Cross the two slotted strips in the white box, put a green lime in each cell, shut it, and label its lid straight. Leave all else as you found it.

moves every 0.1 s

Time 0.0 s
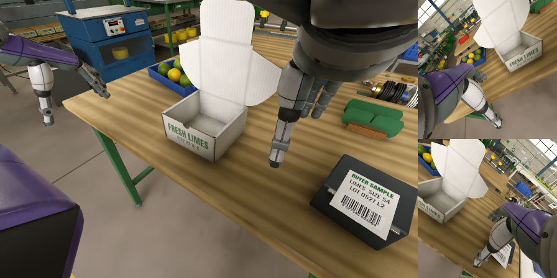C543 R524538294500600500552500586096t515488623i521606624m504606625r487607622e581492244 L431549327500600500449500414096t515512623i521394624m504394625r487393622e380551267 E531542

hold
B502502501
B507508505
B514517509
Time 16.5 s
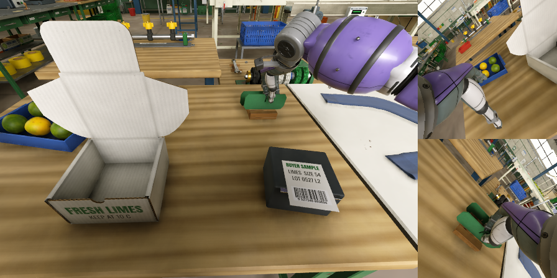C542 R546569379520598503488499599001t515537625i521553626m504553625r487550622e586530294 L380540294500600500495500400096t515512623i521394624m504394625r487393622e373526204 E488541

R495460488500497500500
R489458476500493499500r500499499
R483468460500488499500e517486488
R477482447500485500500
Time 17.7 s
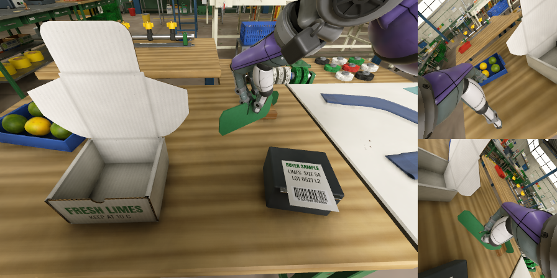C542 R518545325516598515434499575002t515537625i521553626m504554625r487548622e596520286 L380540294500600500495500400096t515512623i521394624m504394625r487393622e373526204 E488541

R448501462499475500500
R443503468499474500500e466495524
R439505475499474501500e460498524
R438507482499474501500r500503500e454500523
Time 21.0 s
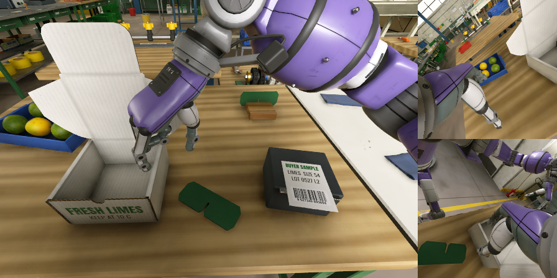C542 R481553299495599509418501443040t515510624i515587626m506544574r490540566e571532301 L380541294500600500495500400096t515512623i521394624m504394625r487393622e373527204 E488541

R557513486493473496500t500499500i500498500m500500499
R548527488494477497500t500499500r500501499e525517488
R533542492496484497500m500500499e521520488
R516550496498492498500t500501500i500499500m500500499e511523491
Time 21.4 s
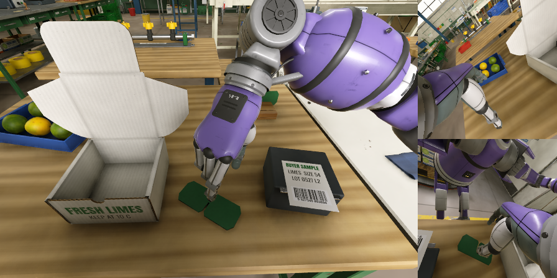C542 R505562292498600499444498417040t515509625i515586625m506544573r490541565e582539296 L380540294500600500495500400096t515512623i521394624m504394625r487393622e373526204 E488541

R505545498i500499500m500500501r500500501e507521493
R501533499m500500501e503515495
R500517500i500499500m500499500r499500500
Ri500499500m500500501r499500500
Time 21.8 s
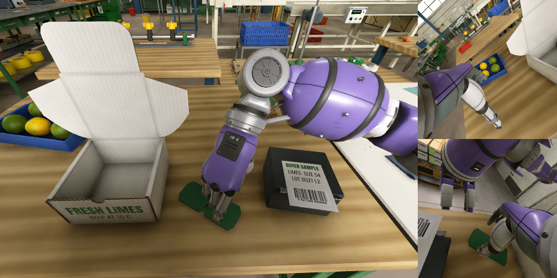C542 R506577292498600498446498416039t515510625i515585625m506543574r490541566e584546293 L380540294500600500495500400096t515512623i521394624m504394625r487393622e373526204 E488541

R500501500t500499500r500500501
hold
R500501500
R500506500
R500513500
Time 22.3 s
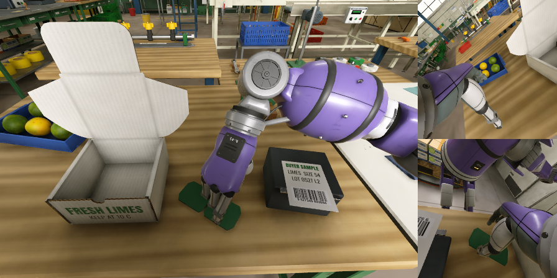C542 R506578292498600498446498416039t515510625i515584625m506544575r490541566e584546293 L380541294500600500495500400096t515512623i521394624m504394625r487393622e373526204 E488541

R501516500500501499500
R501515499
R500512499
R499508500
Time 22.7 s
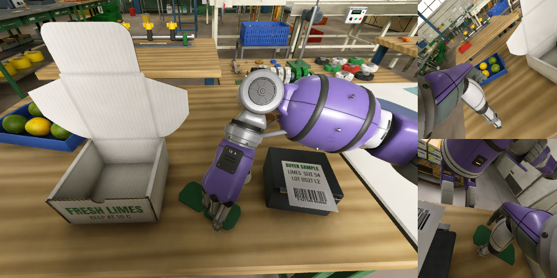C542 R506584291499600498445498416039t515510625i515584625m506544575r490541566e585549292 L380541294500600500495500400096t515512623i521394624m504394625r487393622e373526204 E488541

R500505500
R500502500
hold
hold
Rt500504500i500495500 L500500500
